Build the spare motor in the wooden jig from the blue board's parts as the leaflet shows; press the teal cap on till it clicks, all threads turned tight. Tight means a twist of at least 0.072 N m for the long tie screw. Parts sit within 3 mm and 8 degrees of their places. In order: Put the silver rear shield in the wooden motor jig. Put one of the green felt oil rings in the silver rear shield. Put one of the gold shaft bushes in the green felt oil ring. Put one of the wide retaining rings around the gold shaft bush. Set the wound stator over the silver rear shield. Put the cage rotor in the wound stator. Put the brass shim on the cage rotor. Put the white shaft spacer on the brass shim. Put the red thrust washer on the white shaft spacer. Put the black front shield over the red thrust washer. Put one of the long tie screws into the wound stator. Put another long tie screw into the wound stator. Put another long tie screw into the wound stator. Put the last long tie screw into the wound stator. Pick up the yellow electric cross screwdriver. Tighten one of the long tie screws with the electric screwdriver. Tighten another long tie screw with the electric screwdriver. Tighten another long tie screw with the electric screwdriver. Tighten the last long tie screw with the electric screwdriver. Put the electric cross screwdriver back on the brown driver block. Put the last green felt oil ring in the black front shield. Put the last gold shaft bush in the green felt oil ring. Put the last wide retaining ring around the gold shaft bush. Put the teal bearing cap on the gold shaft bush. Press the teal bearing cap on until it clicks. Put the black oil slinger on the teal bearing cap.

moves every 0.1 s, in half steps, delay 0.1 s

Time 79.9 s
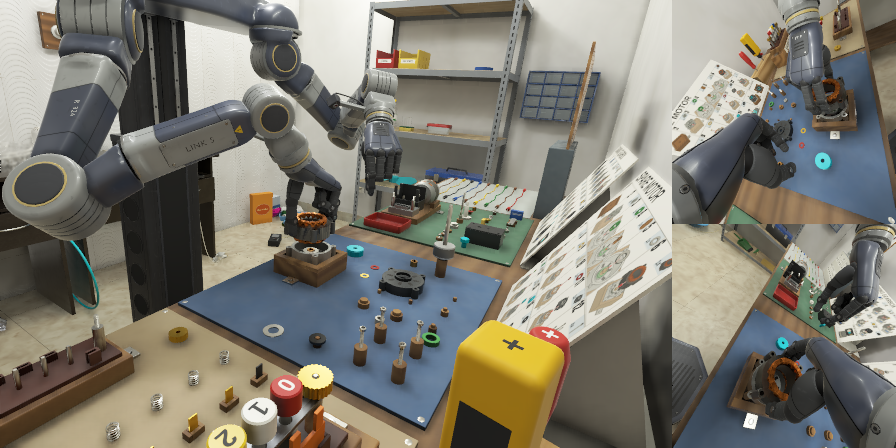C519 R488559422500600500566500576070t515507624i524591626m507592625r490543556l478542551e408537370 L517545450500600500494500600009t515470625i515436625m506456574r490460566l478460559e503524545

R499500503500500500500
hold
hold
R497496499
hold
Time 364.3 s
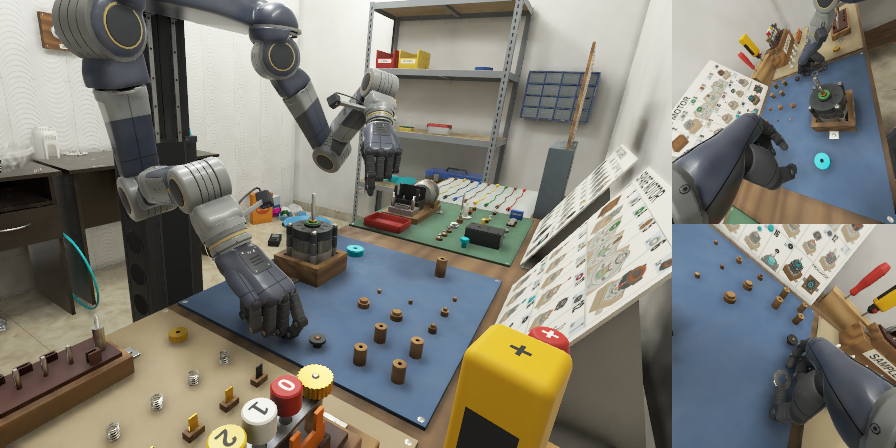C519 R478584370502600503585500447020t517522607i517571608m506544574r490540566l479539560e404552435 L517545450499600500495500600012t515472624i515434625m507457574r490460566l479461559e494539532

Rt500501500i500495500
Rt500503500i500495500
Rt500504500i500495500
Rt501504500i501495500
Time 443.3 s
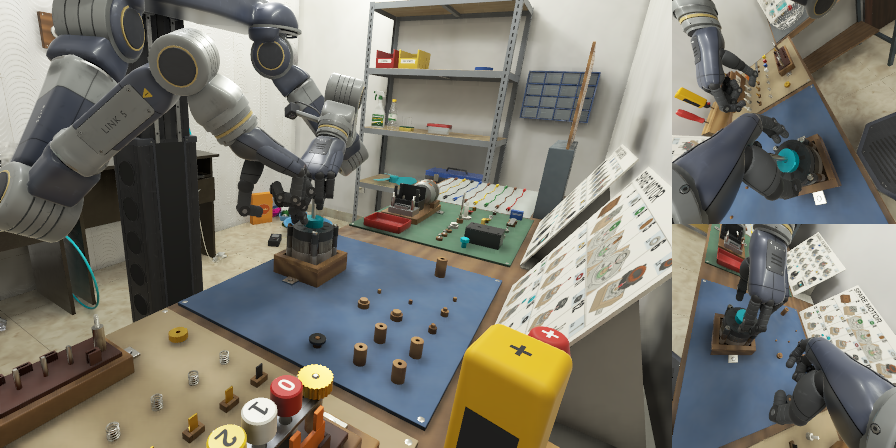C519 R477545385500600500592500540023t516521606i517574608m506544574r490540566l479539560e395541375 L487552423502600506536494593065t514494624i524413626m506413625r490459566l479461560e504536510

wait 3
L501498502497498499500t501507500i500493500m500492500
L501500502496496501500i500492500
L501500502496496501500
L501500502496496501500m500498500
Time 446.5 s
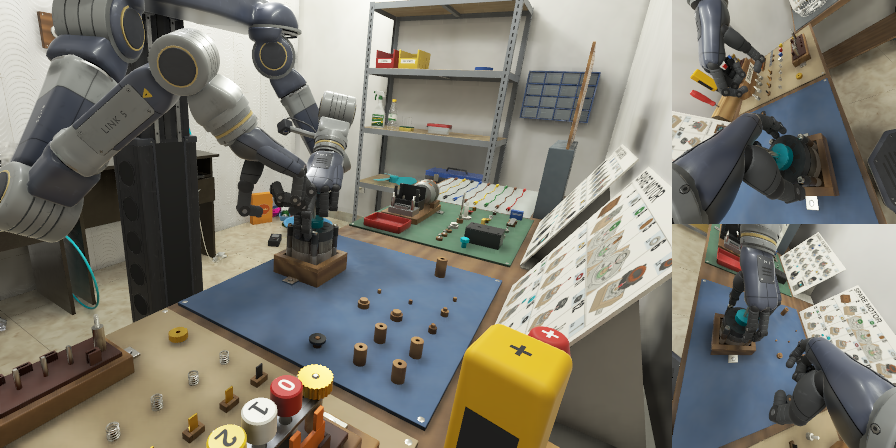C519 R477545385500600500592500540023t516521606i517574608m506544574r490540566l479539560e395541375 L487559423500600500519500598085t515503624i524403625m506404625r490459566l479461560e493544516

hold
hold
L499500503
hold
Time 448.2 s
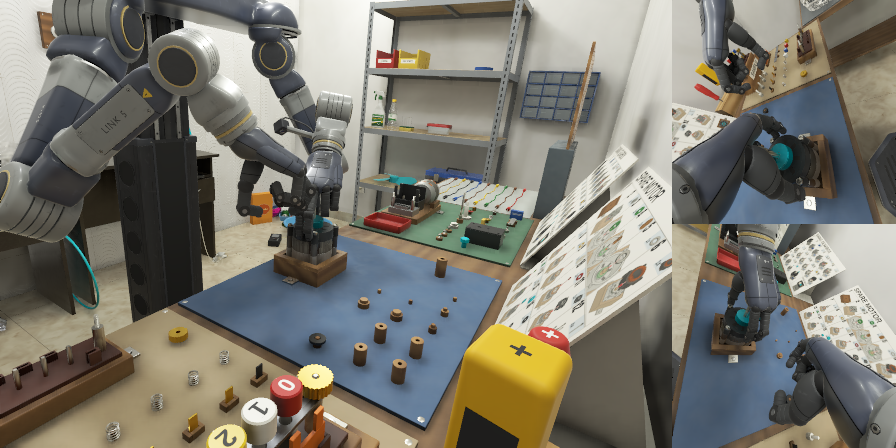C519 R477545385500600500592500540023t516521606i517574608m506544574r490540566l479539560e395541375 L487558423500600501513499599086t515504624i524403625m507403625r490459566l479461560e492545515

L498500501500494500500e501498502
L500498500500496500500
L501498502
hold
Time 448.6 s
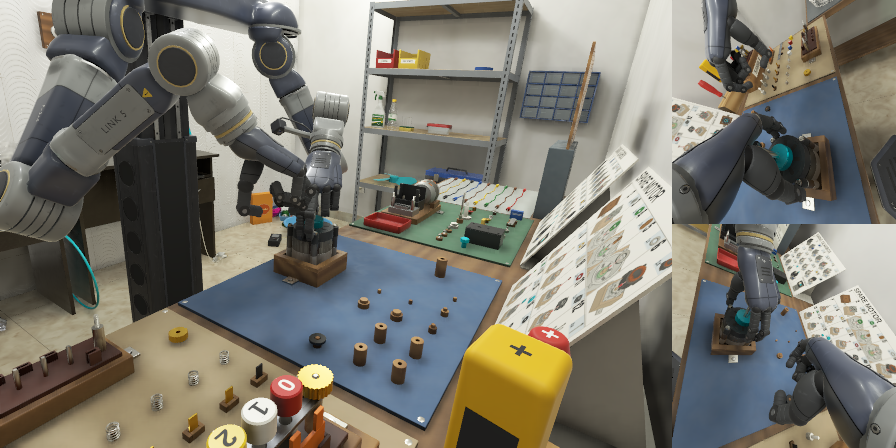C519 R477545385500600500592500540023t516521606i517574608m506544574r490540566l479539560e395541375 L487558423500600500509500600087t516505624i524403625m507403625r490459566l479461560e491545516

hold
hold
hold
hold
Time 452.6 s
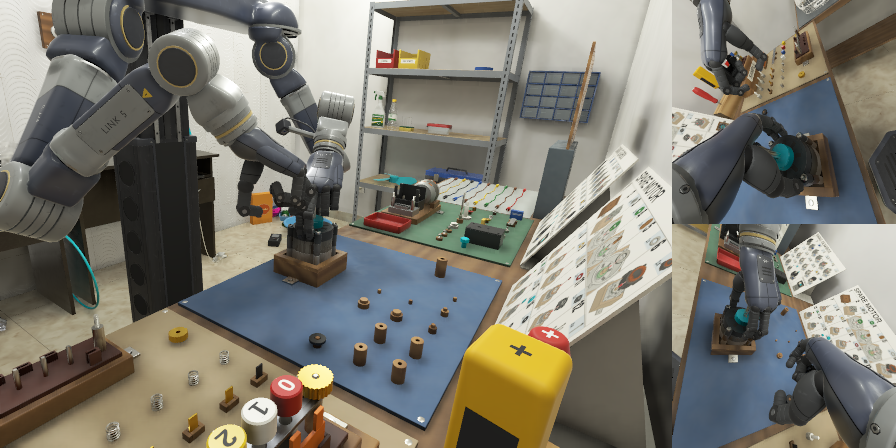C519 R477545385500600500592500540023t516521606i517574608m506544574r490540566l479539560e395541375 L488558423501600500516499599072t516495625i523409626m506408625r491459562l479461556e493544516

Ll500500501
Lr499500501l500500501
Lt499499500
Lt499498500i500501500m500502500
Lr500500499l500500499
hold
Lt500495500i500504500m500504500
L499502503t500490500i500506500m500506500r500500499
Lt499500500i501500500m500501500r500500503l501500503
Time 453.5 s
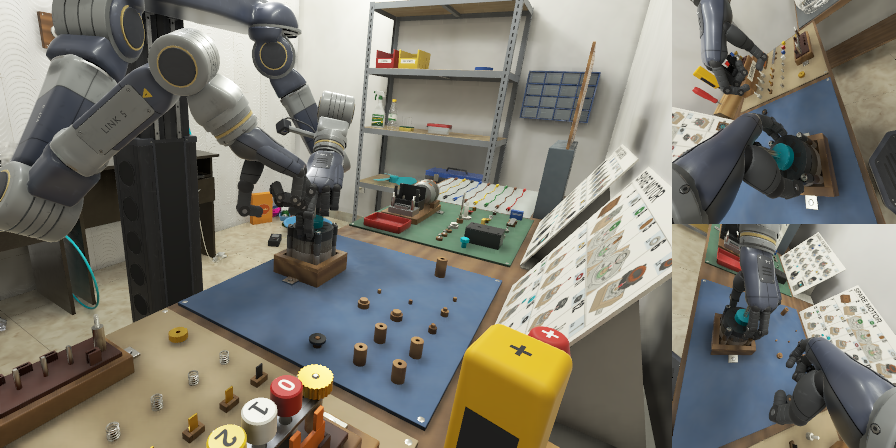C519 R477545385500600500592500540023t516521606i517574608m506544574r490540566l479539560e395541375 L488558423500600500516500599071t516495625i523410625m506409625r490459563l478461557e493544516

L499502503t499495500i500503500m500504500r500500502l501500502
L499502503500502500500t499491500i500506500m500506500r500499498l501499498
L499500503500504500500r500500497l501500497
L499500503500506500500t499493500r500500497l501500498
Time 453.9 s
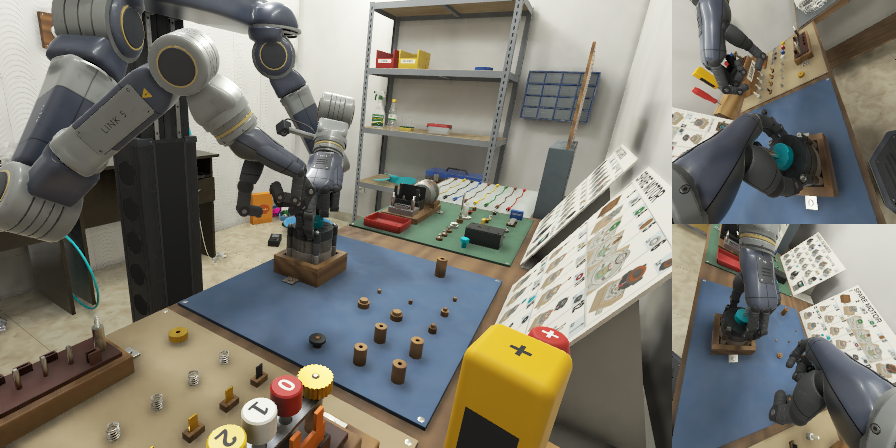C519 R477545385500600500592500540023t516521606i517574608m506544574r490540566l479539560e395541375 L488559423501600500517500599066t516493625i523411625m506412625r490459563l479460557e492544516

L499500503500508500500t499496500i501503501m501503500r500500497l500500498
L499500503500508500500t499497500m501502500
L499500503500508500500t499499500i501502500m500501500
L499500503500508500500r500500501
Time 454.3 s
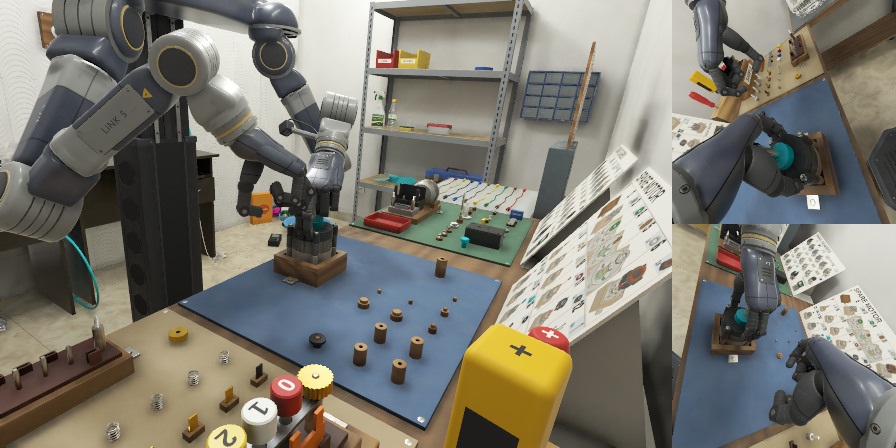C519 R477545385500600500592500540023t516521606i517574608m506544574r490540566l479539560e395541375 L488559423501600500522500598067t517493625i523411626m506411625r490459560l478460555e493543516

Lt499497500l501500501
Li501503500m501503500
hold
L499498503t499498500m500502500
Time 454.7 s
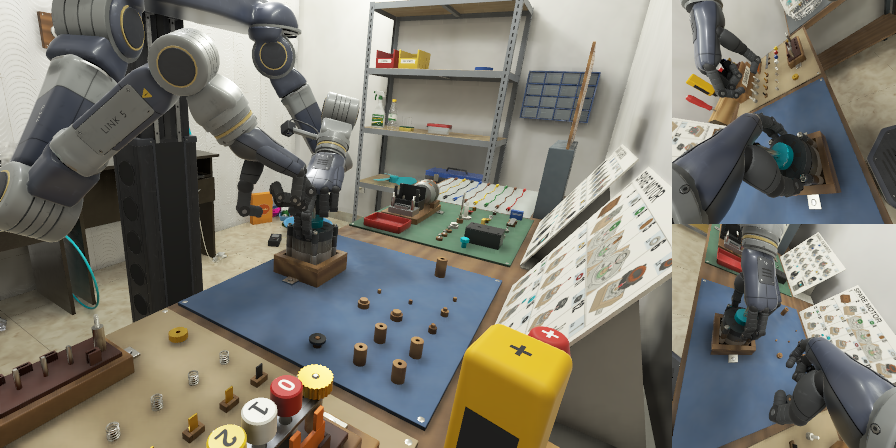C519 R477545385500600500592500540023t516521606i517574608m506544574r490540566l479539560e395541375 L488559423501600500525500597068t516494625i523410625m506411626r490459561l478460555e494543516

Lt499499500i500502501m500501500
Lr500500501l500500501
Lt499500500i500501500r500500502
Lt499496500i500504500m500503500
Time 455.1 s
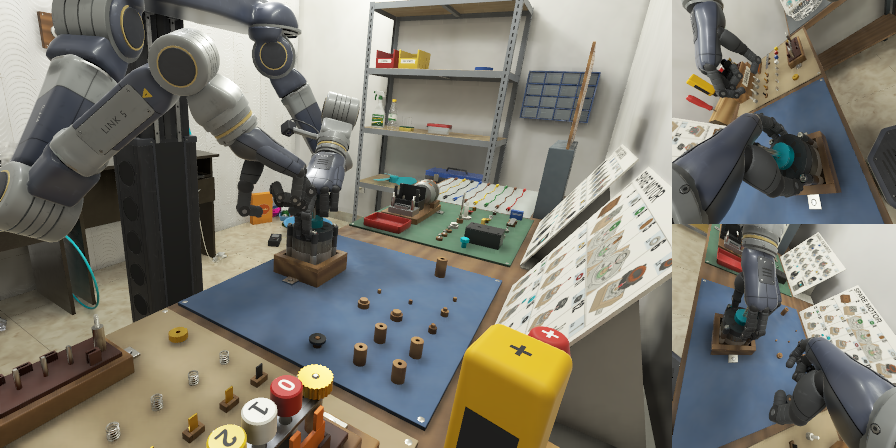C519 R477545385500600500592500540023t516521606i517574608m506544574r490540566l479539560e395541375 L488559423501600500525500597068t516494625i523410626m506411626r490459562l478460556e494543516

Lt500492500i500505500m500505500r500499499l501500499
Lt500493499m500504499r500500497l501499498
Lt500496500i500503500m500502499l501499498
Lt499497500r499499497l500499498
Li501503500r499499499l500500499
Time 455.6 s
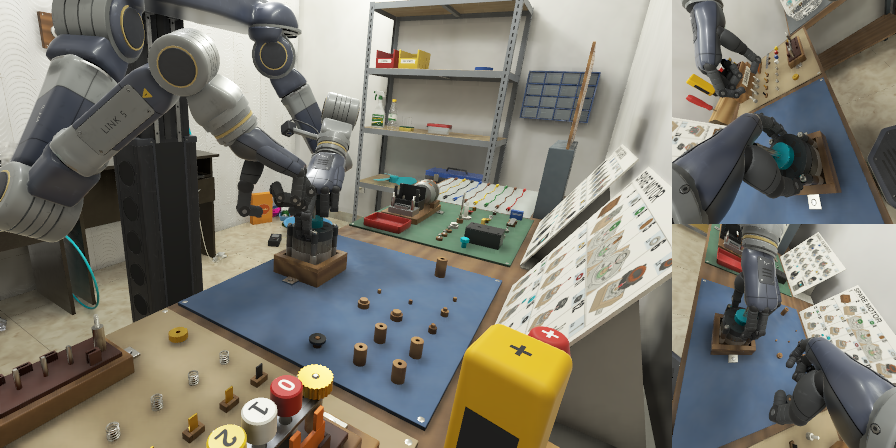C519 R477545385500600500592500540023t516521606i517574608m506544574r490540566l479539560e395541375 L488559423501600500524500597067t516493625i523411625m506412625r491459560l479459554e494543516

Lt499498500r500500501l500501501
hold
Lt499500500i500501500m500501500r500501502l501501502
Lt499499500i500502500m500502500r500500502
Lr500500502l501500502
L499500503501498502500t499500500i501501500m500501500r500500502
L498500501500494500500
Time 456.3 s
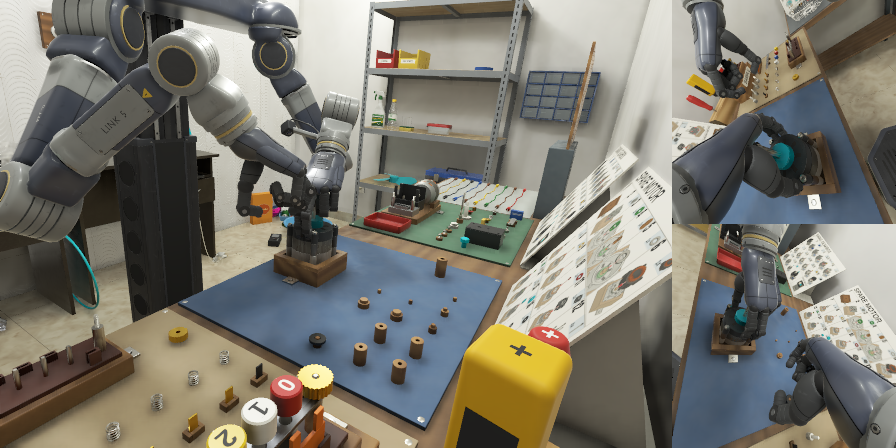C519 R477545385500600500592500540023t516521606i517574608m506544574r490540566l479539560e395541375 L488559423501600500525500597068t516494625i523410625m506411625r490459562l479461556e494543516

L500498500500492500500t500499499i500503500l500500501
L498498501498492501500t500499500r500500501
hold
L499500503500498500500
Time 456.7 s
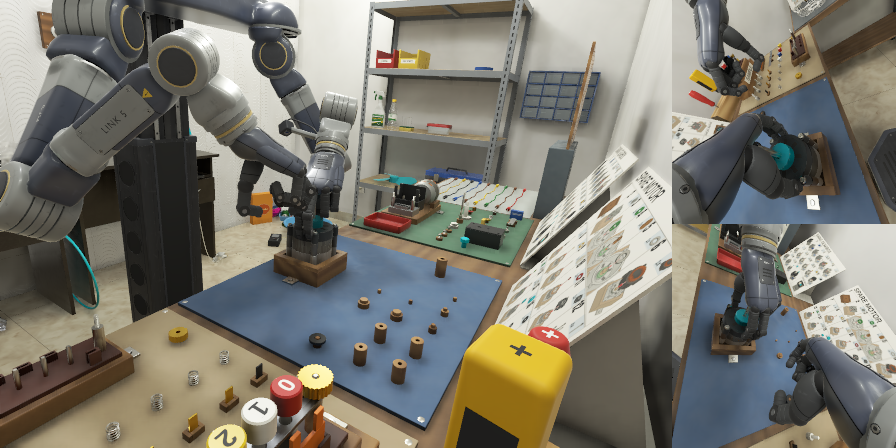C519 R477545385500600500592500540023t516521606i517574608m506544574r490540566l479539560e395541375 L488559423500600500520500598068t515495624i524411625m507412625r490459564l479460558e493544516

Lm500501500
hold
hold
hold
hold
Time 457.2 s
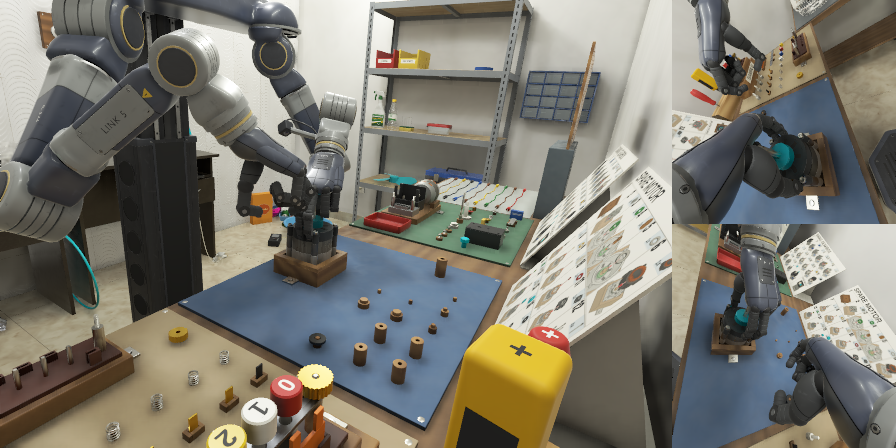C519 R477545385500600500592500540023t516521606i517574608m506544574r490540566l479539560e395541375 L488559423500600500519500598068t515495625i524411625m506411625r490459564l478460558e493544516

Lt500500499i500500501m499500500
hold
Lt500499500i500502500m500501500
Lt500500501i500501500m501500500
Lt500498500i500502500m500502500
L498498501
Lt500499500m500501500
Lt499498500i500502500m500501500
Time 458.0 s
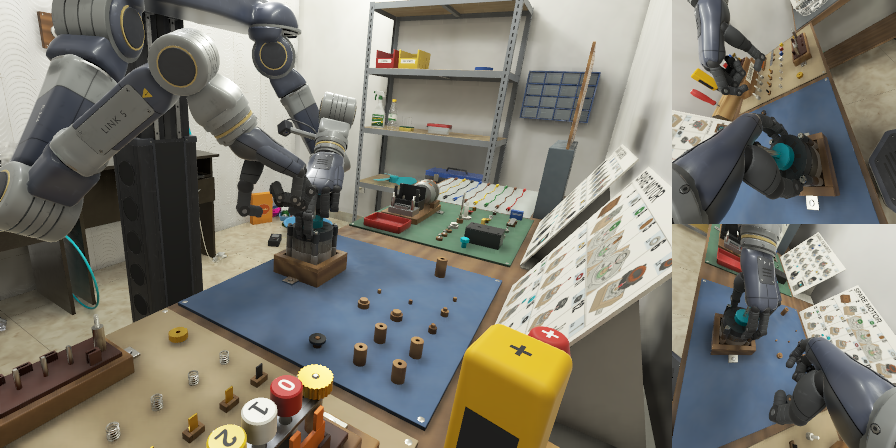C519 R477545385500600500592500540023t516521606i517574608m506544574r490540566l479539560e395541375 L488559423500600500519500598068t516495624i524411625m506412625r490459564l478460558e493544516

L498500501500498500500
L498500501500494500500
L498500501500494500500t500499500i499500500m500499500
L498500501500494500500i500501500m500501500
hold
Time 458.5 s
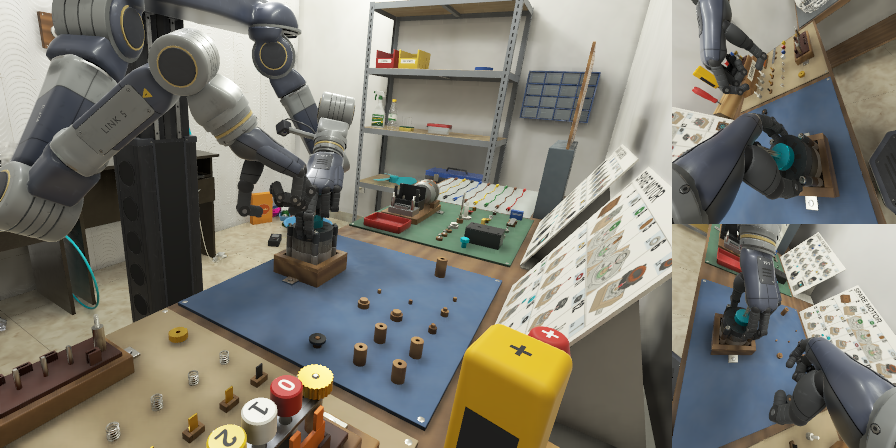C519 R477545385500600500592500540023t516521606i517574608m506544574r490540566l479539560e395541375 L488559423501600500516499599068t515495624i524411625m507412625r490460565l478460558e492544516

hold
hold
hold
hold
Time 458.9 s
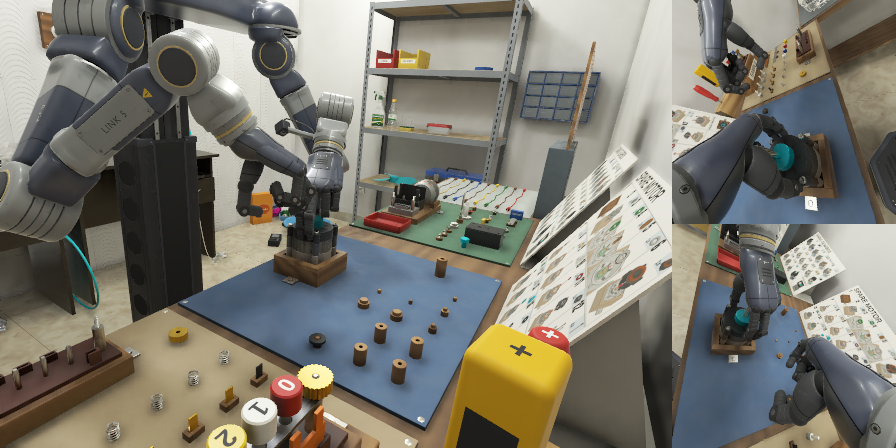C519 R477545385500600500592500540023t516521606i517574608m506544574r490540566l479539560e395541375 L488559423500600500515500599068t515495624i524411625m507412625r490459564l478460558e492544516

hold
hold
hold
Lt500499500i499500500m500499500
Lt500498500i500501500m500501500
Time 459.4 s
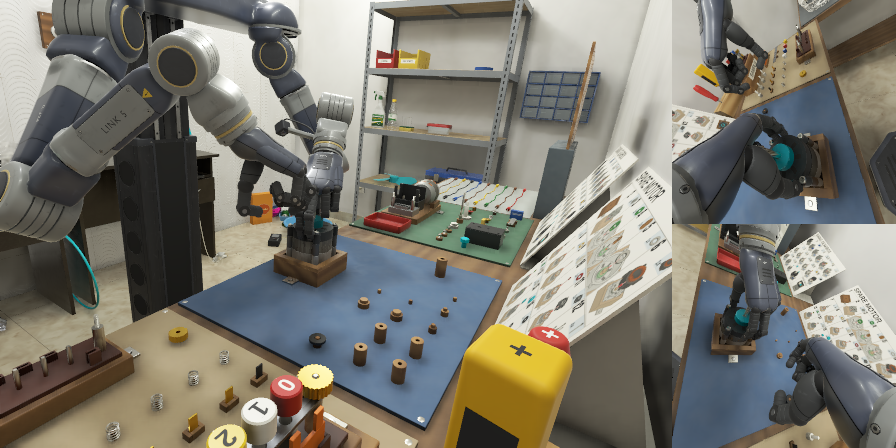C519 R477545385500600500592500540023t516521606i517574608m506544574r490540566l479539560e395541375 L488559423500600500514500599069t515495624i524411625m506411625r490459564l478460558e492544516

Lt500499500i500501500m500501500
Li500501500m500501500
Lt500502500i500498500m500498500
Lt500505500i500495500m500495500r500500501l500500501
Lt500509500i500492500m500491500
Lt500507500
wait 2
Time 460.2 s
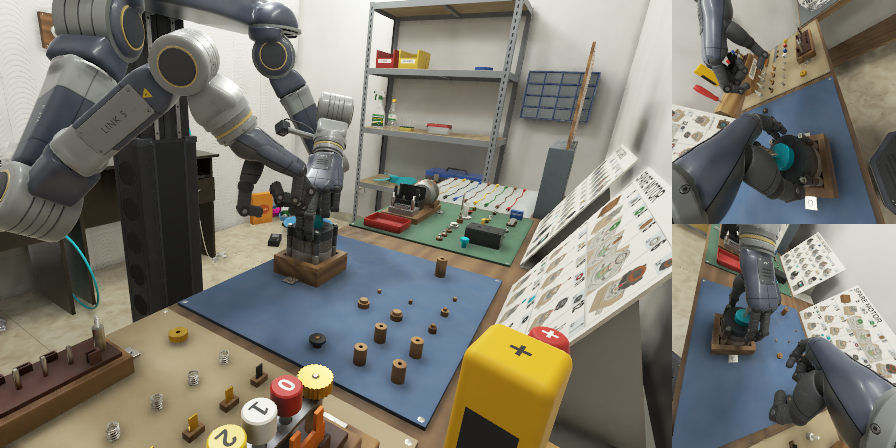C519 R477545385500600500592500540023t516521606i517574608m506544574r490540566l479539560e395541375 L488559423500600501514499599085t515503624i524403625m506404626r490460565l478460559e492544516

Lr500500501
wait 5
L498488501
L498478501
L498474501
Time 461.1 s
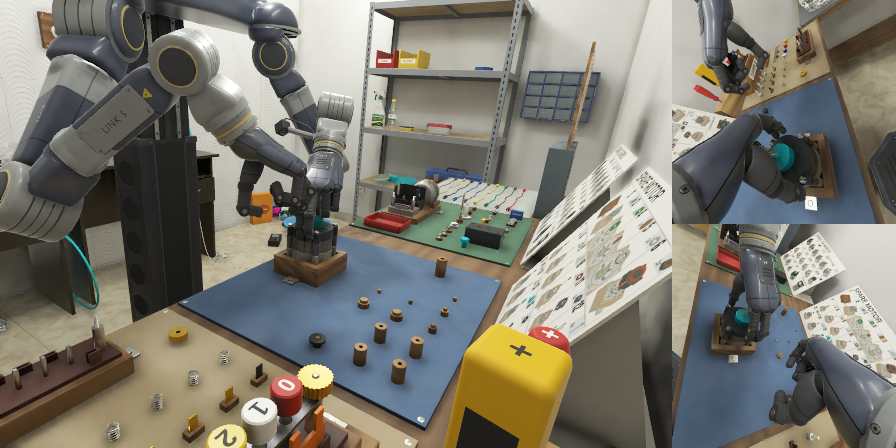C519 R477545385500600500592500540023t516521606i517574608m506544574r490540566l479539560e395541375 L488558423500600500514500599086t515504624i524403625m506403626r490460566l478460559e493544515

L499478503
L499486503
hold
L498498501
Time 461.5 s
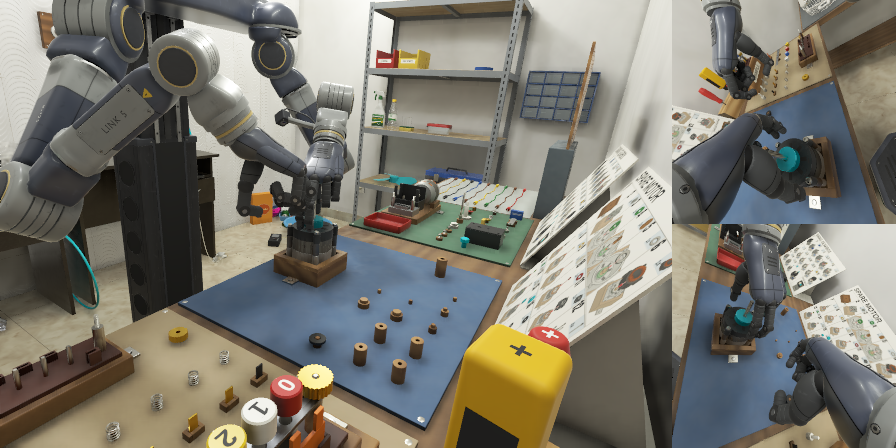C519 R477545385500600500592500540023t516521606i517574608m506544574r490540566l479539560e395541375 L488554423500600500514500599086t515504624i524403625m506403626r490460566l478460559e496542514

hold
Lt500495500i500505500m500504500
L499500503500504500500t500487500i500513500m500512500
L499500503500508500500t500488500i500513500
L501500502500510500500t500488500i500512500m500512500
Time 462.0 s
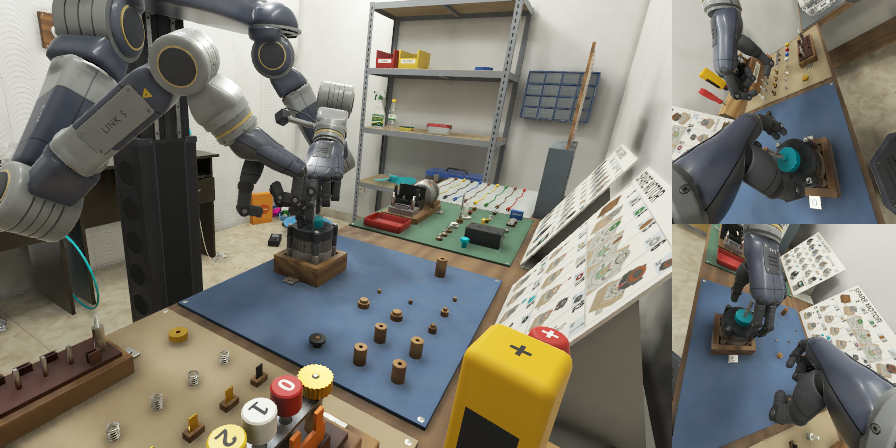C519 R477545385500600500592500540023t516521606i517574608m506544574r490540566l479539560e395541375 L488554423500600500516499599074t515498624i524409625m506408626r490460566l478460559e496542514

L501498502498510501500t500490500i500505500m500510500
L499498503500510500500t500496500i500505500m500505500
L499500503500510500500t500497500i500504500m500504500
L498500501500512500500t500499500i500501500m500502499
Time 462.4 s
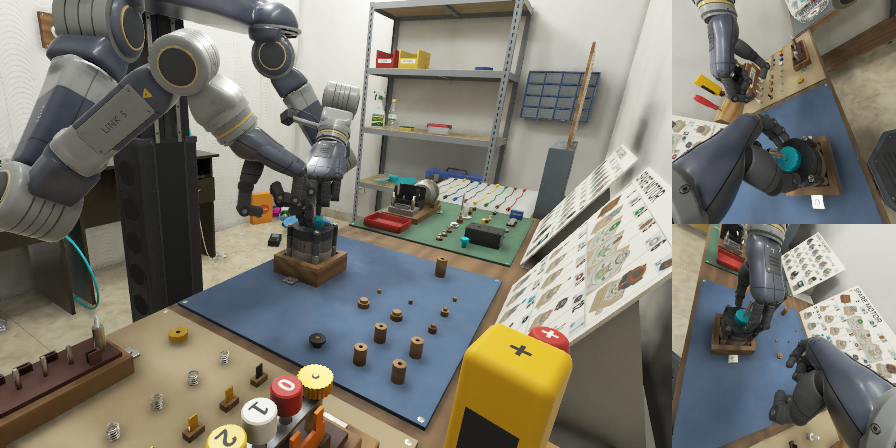C519 R477545385500600500592500540023t516521606i517574608m506544574r490540566l479539560e395541375 L488554423500600500523500597050t515485624i524420625m506421626r490460566l478460559e497541514

L501498502500512500500t500490499i499505500m500507499r500500498l501500499
L499498503500510500500t500498500i500502500m500502500r499500500l501501500
L499500503500508500500t500501500i500500501m500499500e511492502
L499502503500506500500i500498500r500500501l500500501
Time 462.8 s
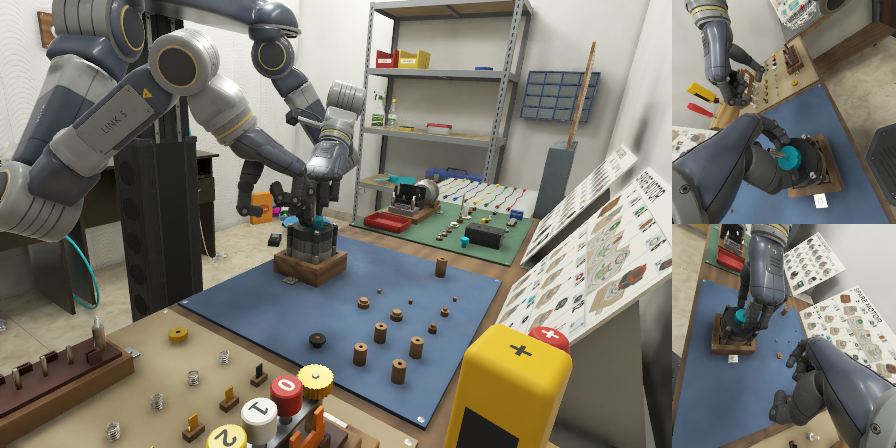C519 R477545385500600500592500540023t516521606i517574608m506544574r490540566l479539560e395541375 L488554423500600500531500595039t515480624i523425625m506426625r490460565l479461559e499540514

L498502501
L498504501
hold
hold
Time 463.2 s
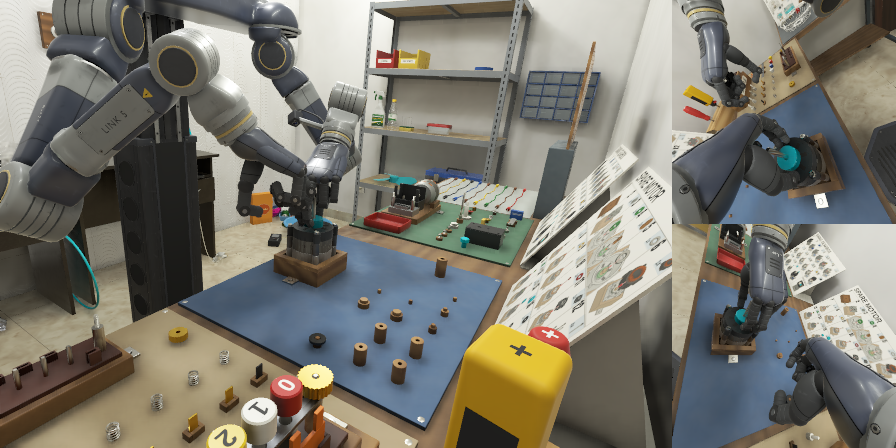C519 R477545385500600500592500540023t516521606i517574608m506544574r490540566l479539560e395541375 L488554423500600501533499594045t515483624i523423625m506423625r490460566l479461560e500539514

L498500501
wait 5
Lt500494500i500505500m500504500
hold
Li500505500m500504500
Li500501500m500501500
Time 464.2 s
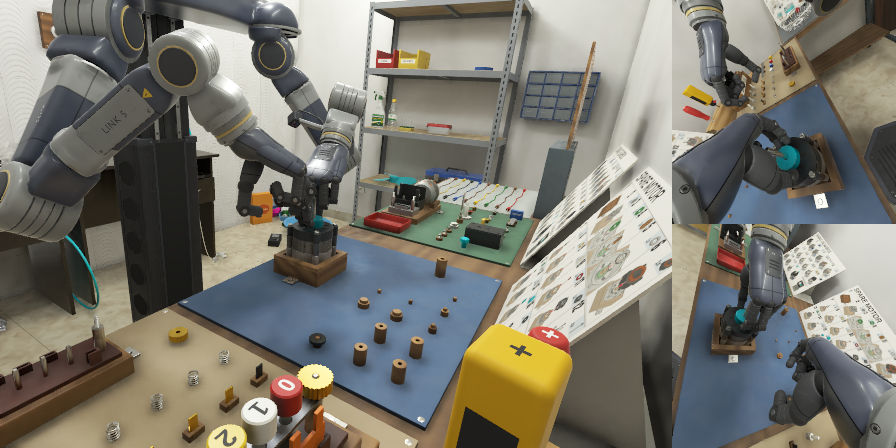C519 R477545385500600500592500540023t516521606i517574608m506544574r490540566l479539560e395541375 L488555423500600501533499594037t515479624i523427625m506426625r490460566l479461560e499540514

Lt500495499i500502500m500502500r500500497l500500498
hold
Lt500495499i500502499m500503499r500500497l501500497
Li500503499r500500497
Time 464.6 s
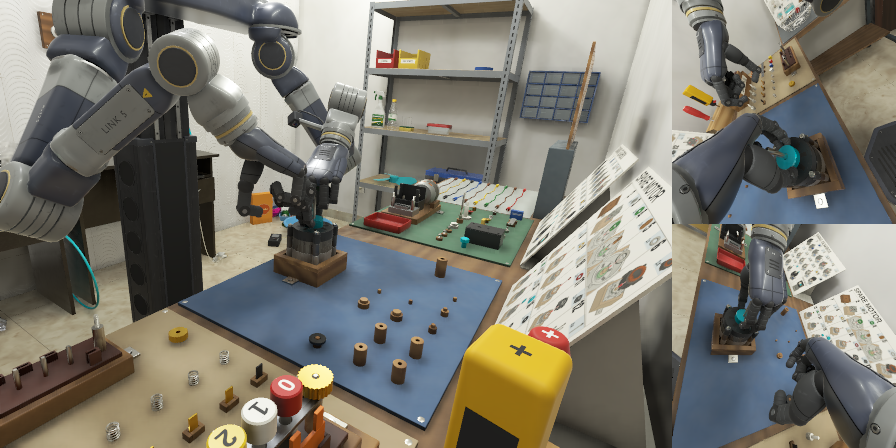C519 R477545385500600500592500540023t516521606i517574608m506544574r490540566l479539560e395541375 L488555423500600501533499594033t515477624i523429625m506428625r490460564l479461558e499540514

Lr500500497l501500498
Li500502500l500500498
Lm500502500r500499498l500499498
hold
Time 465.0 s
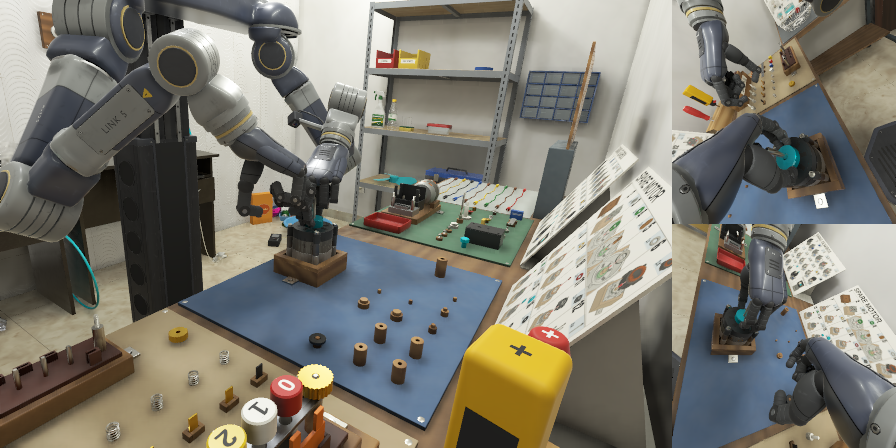C519 R477545385500600500592500540023t516521606i517574608m506544574r490540566l479539560e395541375 L488555423500600501533499594033t515477624i524430625m506428625r490460561l479461555e499540514

hold
hold
L498496501
L498488501
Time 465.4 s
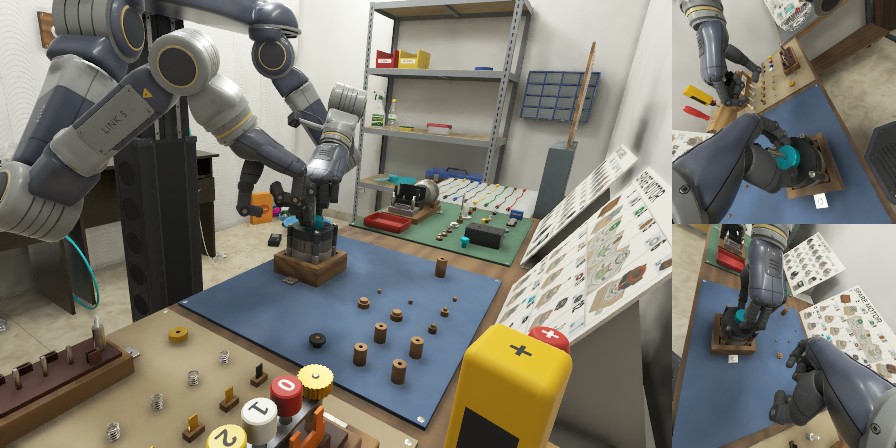C519 R477545385500600500592500540023t516521606i517574608m506544574r490540566l479539560e395541375 L488555423500600501533500594033t515477624i524430625m506428625r490459560l479460554e499540514

L499480503
L499476503
L498476501
L498478501
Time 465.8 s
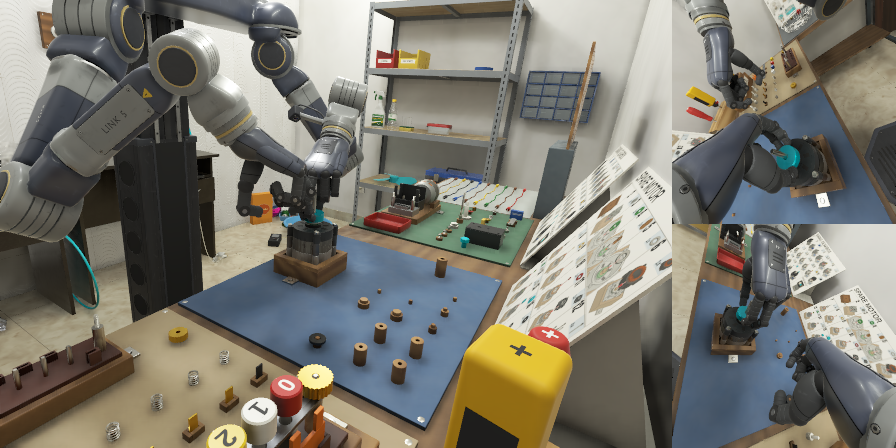C519 R477545385500600500592500540023t516521606i517574608m506544574r490540566l479539560e395541375 L489551423500600500533500594033t515477624i524430625m506428625r490459560l479460554e501538513

L498478501
L498480501
L498486501
hold
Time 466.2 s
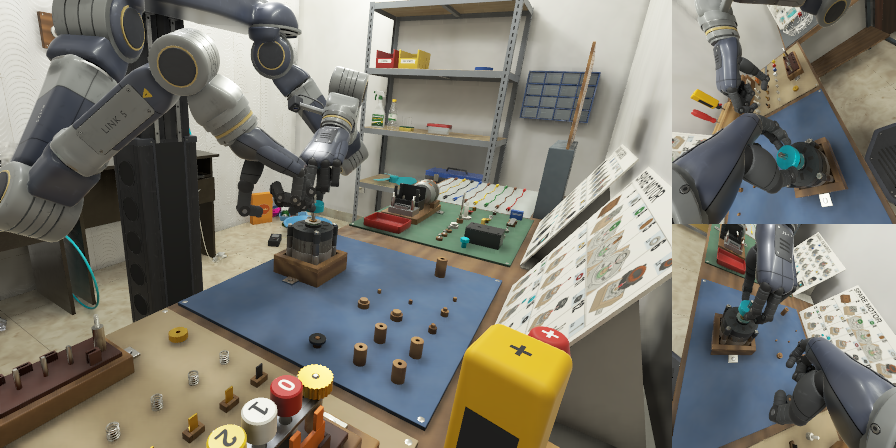C519 R477545385500600500592500540023t516521606i517574608m506544574r490540566l479539560e395541375 L488547423500600500533500594033t515477624i524430625m506428625r490459560l479460554e504536511

hold
hold
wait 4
L498506504
L498512504
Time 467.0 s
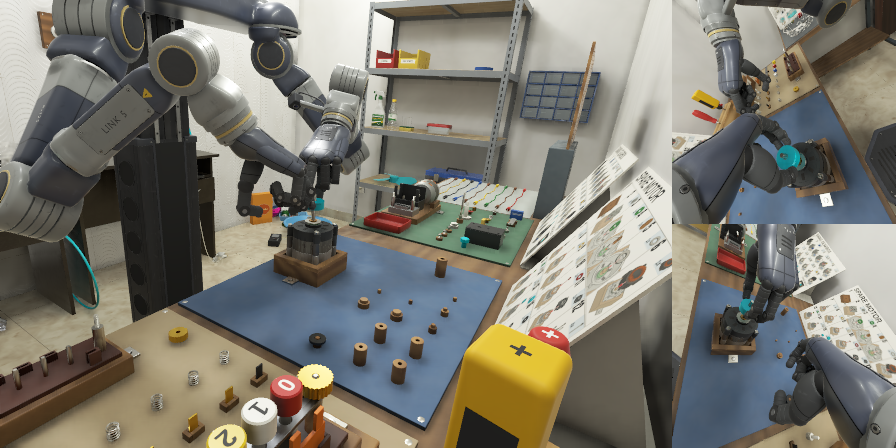C519 R477545385500600500592500540023t516521606i517574608m506544574r490540566l479539560e395541375 L488546423500600501533500594033t515477624i524430625m506428625r490459560l479460554e505536511

L498518504
L499520503t501495500m500503499r499499499
L498522501
L498520501
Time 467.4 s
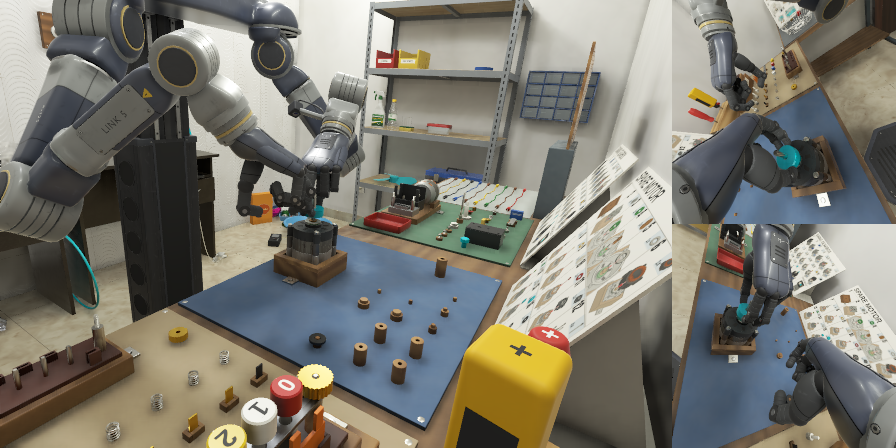C519 R477545385500600500592500540023t516521606i517574608m506544574r490540566l479539560e395541375 L488550423500600501533499594033t515477624i524430625m506428625r490458559l479460554e502538512

L498516501
L499512503t500496499
L499510503t500497499m500502500r500500501l500500501
L498508501t500498500i500501500r500501502
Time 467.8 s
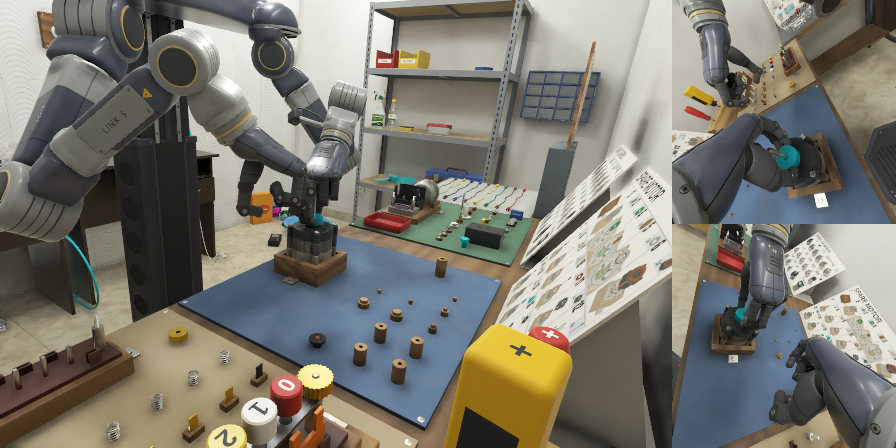C519 R477545385500600500592500540023t516521606i517574608m506544574r490540566l479539560e395541375 L488554423500600501533500594033t516477625i524430625m506428625r490458559l479460554e500540514

L498506501l500501502
Lt501496499
Lt501497499
Lr500500501
Lt500498500
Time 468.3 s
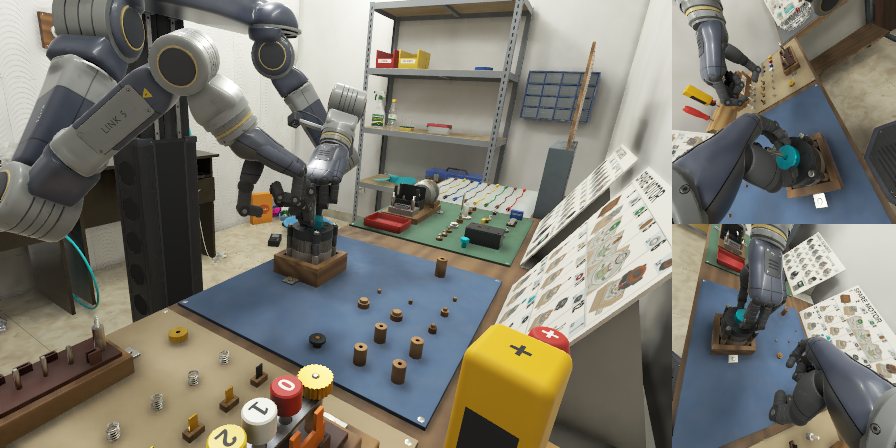C519 R477545385500600500592500540023t516521606i517574608m506544574r490540566l479539560e395541375 L488555423500600500533500594033t516477624i524429625m506428625r490459562l478461556e499540514

Lt500496499
Lt500495499i499502500m500503499r500500499l501499499
Lr500499498
Lt500496500m500502500r500499499
Lt500499500i500501500m500501500r500500501l500501500
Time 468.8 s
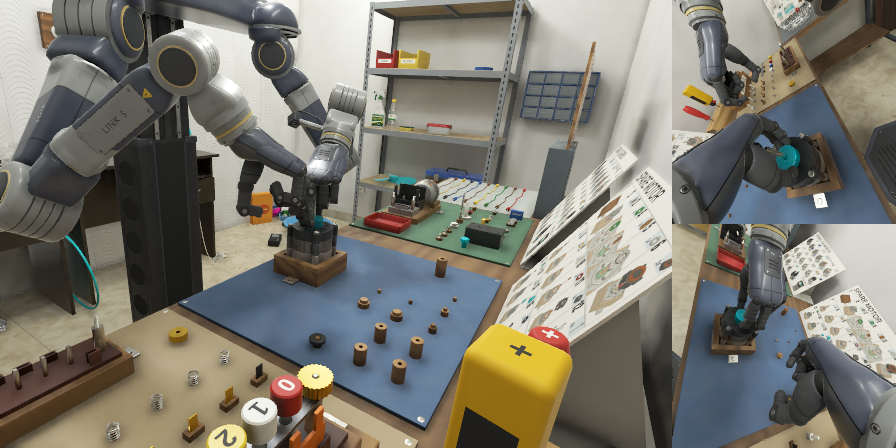C519 R477545385500600500592500540023t516521606i517574608m506544574r490540566l479539560e395541375 L488555423500600500533500594033t516477624i523430626m506428625r490459561l479460555e499540514

Lt500501500i501499500m500499500l500501501
Lt500502500i501497500m500498500
Lt500503500i500496500m500496500
Lt500504500i500496500m500496500
L498500501i500497500r500500502l500500501
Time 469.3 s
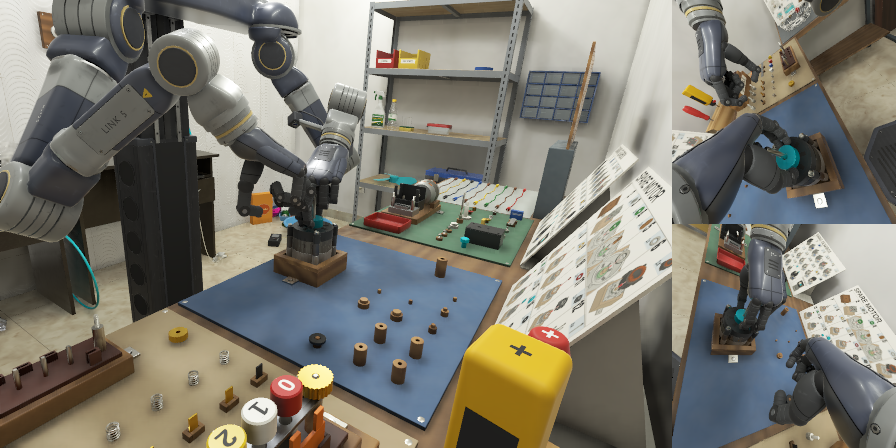C519 R477545385500600500592500540023t516521606i517574608m506544574r490540566l479539560e395541375 L488555423500600501533499594038t515479624i524427626m507426625r490459562l478461556e499540514

Lm500499500l500500502
Lr500500502
Lt500501500r500500502l501500502
hold
hold
